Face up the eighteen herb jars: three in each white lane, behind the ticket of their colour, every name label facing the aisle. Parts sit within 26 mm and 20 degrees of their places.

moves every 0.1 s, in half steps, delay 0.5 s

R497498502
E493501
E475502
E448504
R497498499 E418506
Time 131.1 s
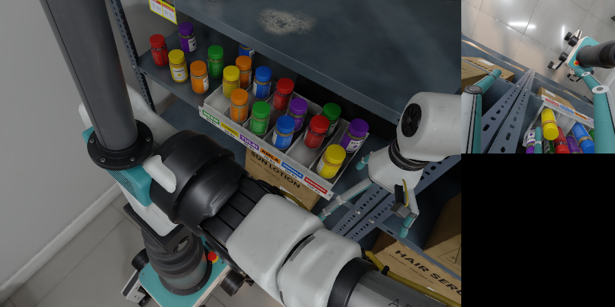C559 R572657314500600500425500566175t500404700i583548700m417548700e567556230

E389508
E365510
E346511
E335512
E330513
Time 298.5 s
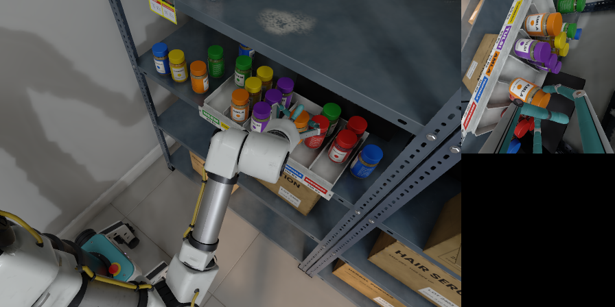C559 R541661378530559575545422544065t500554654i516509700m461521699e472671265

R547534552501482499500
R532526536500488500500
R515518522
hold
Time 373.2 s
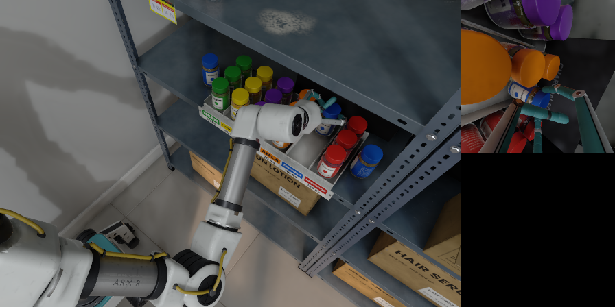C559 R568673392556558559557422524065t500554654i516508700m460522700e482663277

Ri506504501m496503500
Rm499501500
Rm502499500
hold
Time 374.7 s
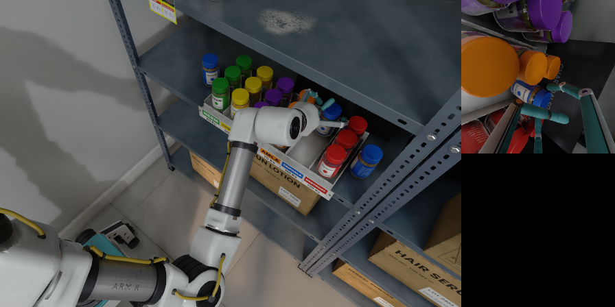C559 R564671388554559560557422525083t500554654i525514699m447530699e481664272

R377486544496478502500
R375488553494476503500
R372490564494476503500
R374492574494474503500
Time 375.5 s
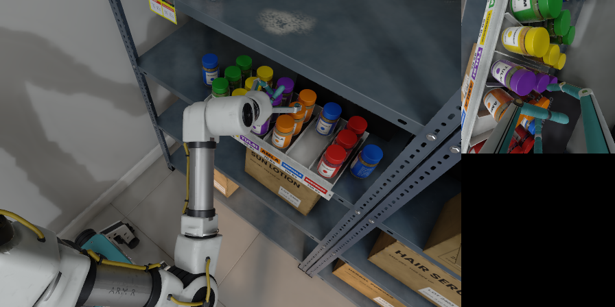C559 R527666397540563567553425539083t500554654i525514699m447530699e478667273

R397500593494476503500
R409502590496476502500
R420500584496480502500
R432500573497482500500
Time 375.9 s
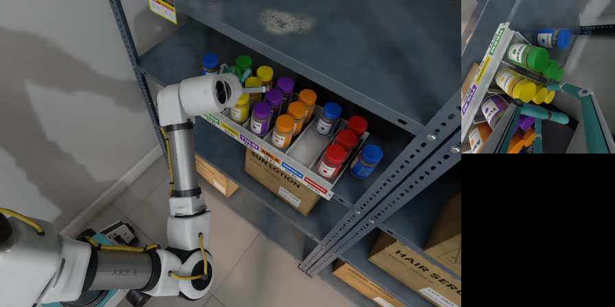C559 R505666413528566570547427550083t500554654i525514699m447530699e476667286

R446500559497486500500
R459500544497488500500
R477498525
hold
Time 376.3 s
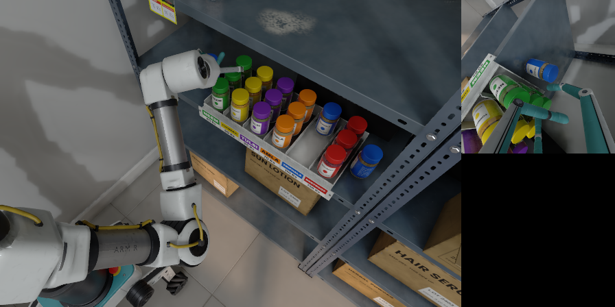C559 R489667429517568571540429558083t500554654i525514699m447530699e473666300

R496498502
hold
hold
R497516506
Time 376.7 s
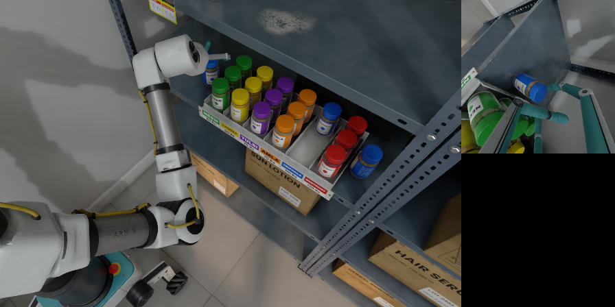C559 R481667437512570571536430562083t500554654i525514699m447530699e471664308

R498532511501500501500e498506493
R496536513
R499528510
hold
hold
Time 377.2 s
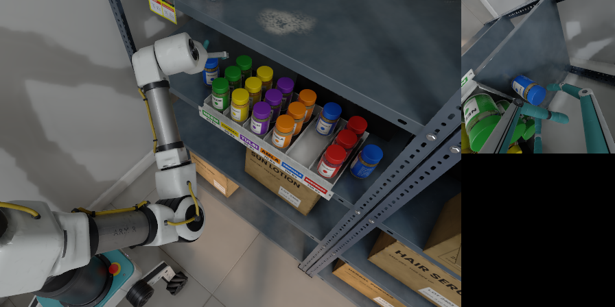C559 R480668438511569571535430562083t500554654i525514699m447530699e471664308

R497500500
hold
hold
Ri494497501m510494500
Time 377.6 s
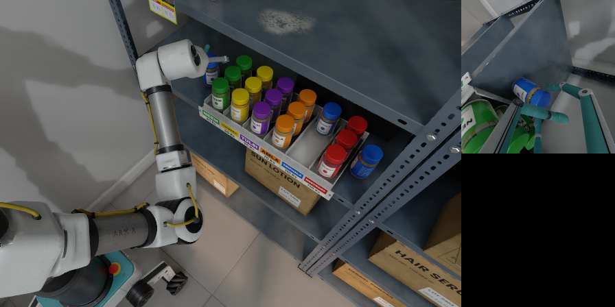C559 R480673440511569571536430562083t500554654i525514699m447530699e471665307

Rm511494500
Ri494497500m511494500
Ri492496499m509495500
Rm509495500
Ri494497499m509494499
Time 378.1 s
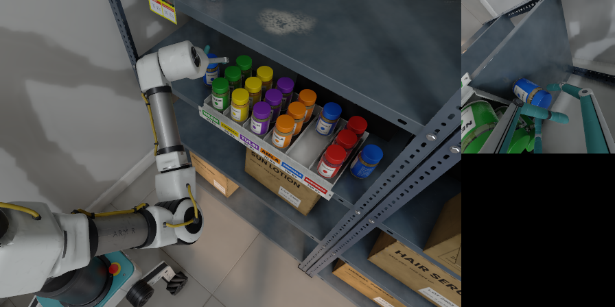C559 R480674440511569571536430562080t500554654i524514700m449529699e470665307

Ri492496499m510494499
Ri491497498m511494498
Ri489498498m511495499
Ri487499497m512496499
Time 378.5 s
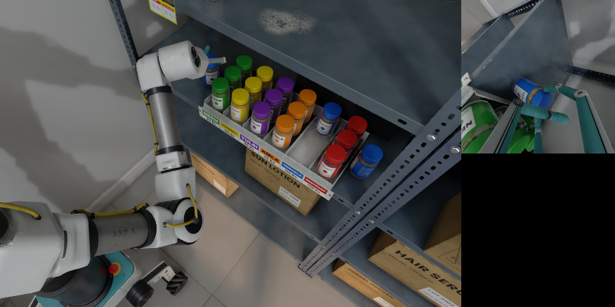C559 R480673440511569571536430562067t500554654i517509700m460523700e470665307

Ri486500496
Ri485501496m513498498
hold
R497498500
R497488500
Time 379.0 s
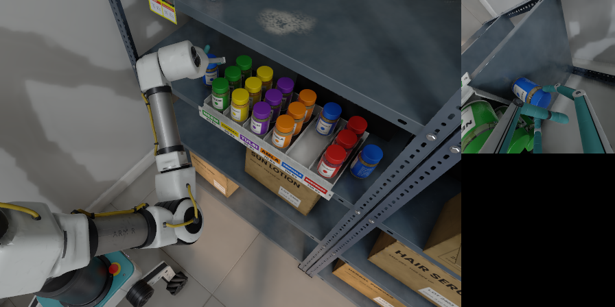C559 R480673440511569572536430562065t500554654i517508700m461521699e470665307

R497478500
R499478501
R497484500
hold
hold
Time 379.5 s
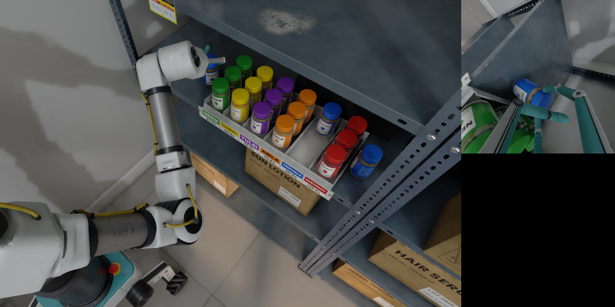C559 R480673440511569571536430562065t500554654i516509700m460523699e470665307

hold
hold
R484494488500502500500
R471492476500506500500
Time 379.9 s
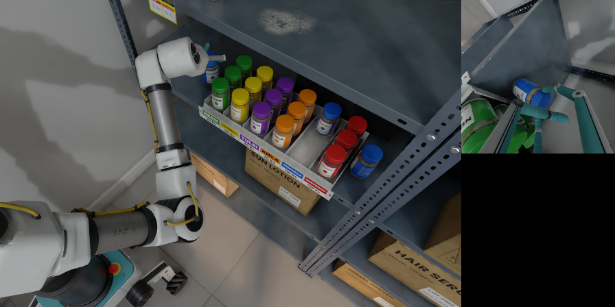C559 R480671440511569571536431562065t500554654i515508700m460523699e471664308

R455490461499508499500
R449490450499510499500
R444488440499512499500
R444488431499514499500
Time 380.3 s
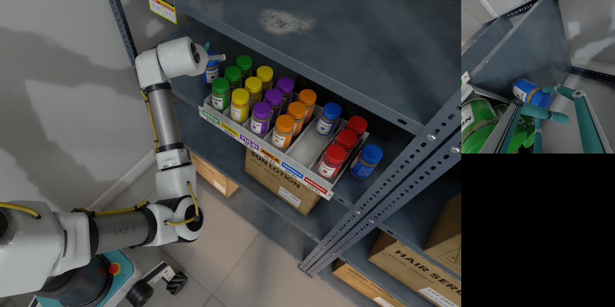C559 R480671440511569571536430562065t500554654i515508700m460523699e471664308

R449486423499514499500
R460486417497516500500
R478488412499518501500
R498488408499518501500
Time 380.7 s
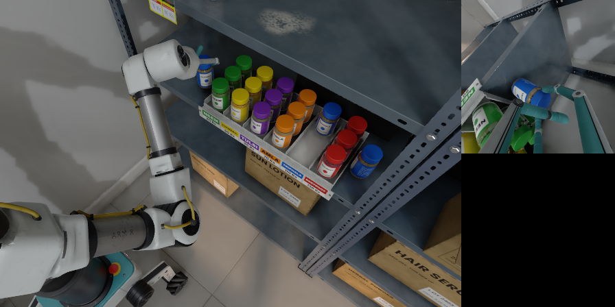C559 R474670433514569570539431561065t500554654i515508700m460523699e467669305

R522488406497520500500e508512442
R540490404497520500500
R560490403497520500500
R574490402497520500500
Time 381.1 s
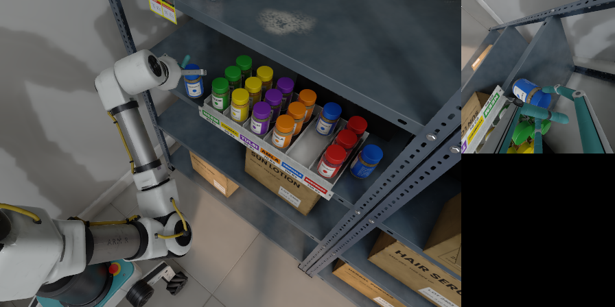C559 R466668420520570568544431557065t500554654i515508700m460523699e463674299

R588490402497522500500
R597492404497522500500
R605494407499522499500e528486411
R610494408499522499500e528482408
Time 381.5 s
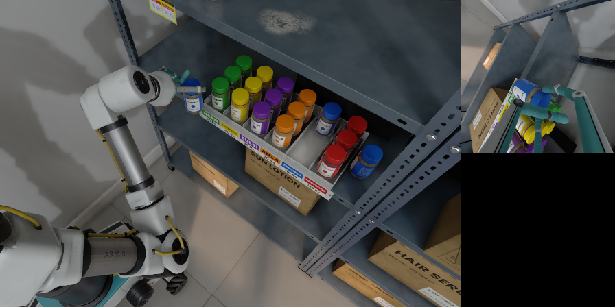C559 R471666403528571565551432552065t500554654i515508700m460523699e464675288

R613494411500522500500e523478410
R614494412500522500500e518478416
R613494419500522497500e516478424
R613494425500522497500
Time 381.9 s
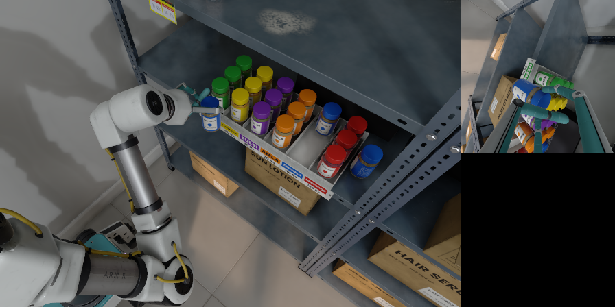C559 R487665386535572560558433546065t500554654i515508700m460523699e468674273

R612496438500520497500
R608498451500520497500
R602500469500520497500
R594500489501520499500
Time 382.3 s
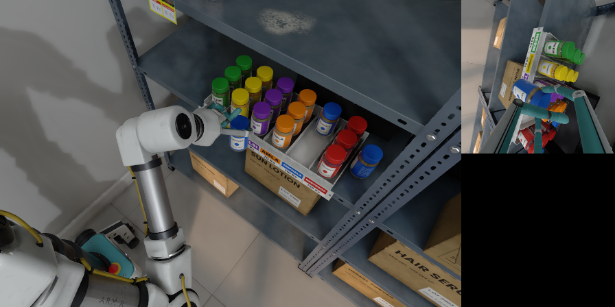C559 R508665370542572555564433538065t500554654i515508700m460523699e471671259

R586502517501520499500
R575504540501520499500
R565508565500518497500
R558508578501518496500
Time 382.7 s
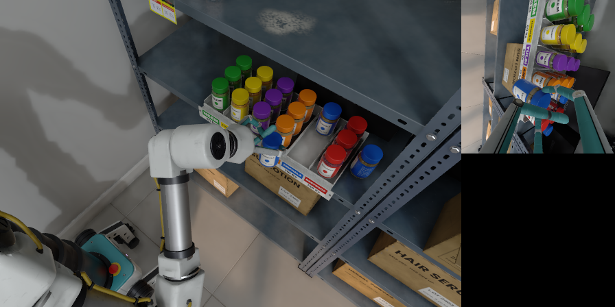C559 R528665359549571550567432531065t500554654i515508700m460523699e473668252

R554512586501516496500
R553514581501514496500
R547516570501512496500
R538516557503510497500
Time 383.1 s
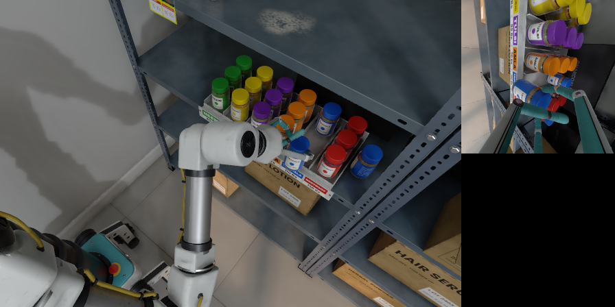C559 R544666361555571544570432522065t500554654i515508700m460523699e477667262

R523514537
R512510519501504499500
R503506506
hold
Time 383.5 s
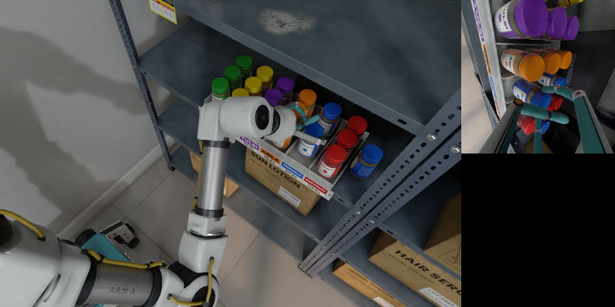C559 R554669375560570539571431515065t500554654i515508700m460523699e480665278

hold
hold
Ri506503499m489506500
Ri504503499
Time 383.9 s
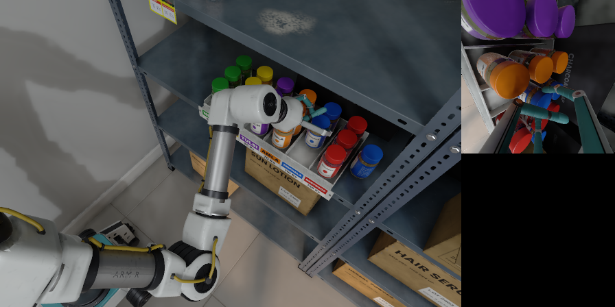C559 R559672381562570537571431512065t500554654i515508700m460523699e479665283

Ri505502499m489506500
R497498500i507504500m491505499
Ri507504501m497502500
Ri505503501
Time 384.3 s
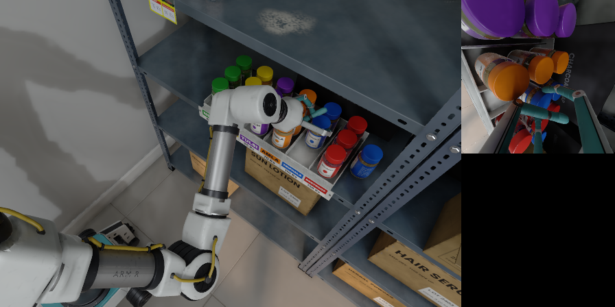C559 R559672381562569537571430512066t500554654i515508699m459524699e479665283

Rm502499500
hold
Rm501499500
hold
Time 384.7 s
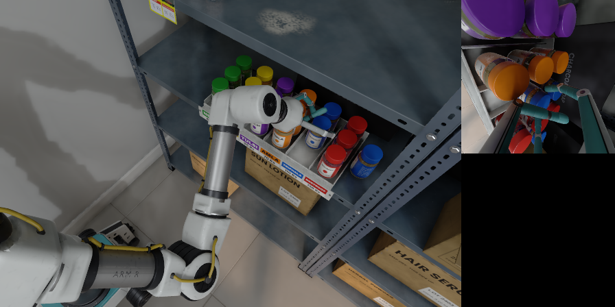C559 R559673381562569537571430512082t500554654i523513699m446531699e479665283

hold
R500482503500506500500e509490508
R504468504500510500500
R515460495499516501500
R528464479497516503500
R547472461499518504500
R560480447499518504500
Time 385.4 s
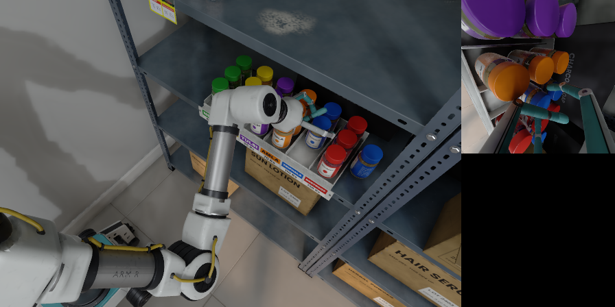C559 R559672381562569536571430511082t500554654i525514700m448530699e479665283

R573488436499516504500
R575494431497516503500
R577500429497514503500
R572502434499512504500e525478476
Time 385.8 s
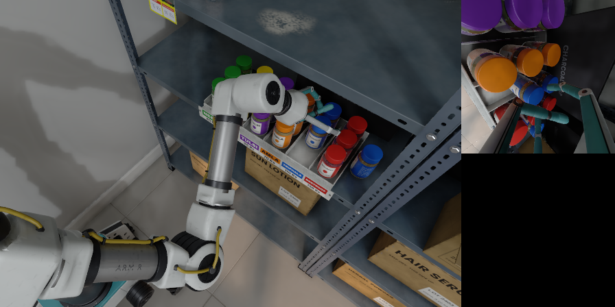C559 R564667378564571530573432505082t500554654i525514700m448530699e482662287

R562502445499510504500e523478481
R548500460500508503500
R527498476
hold
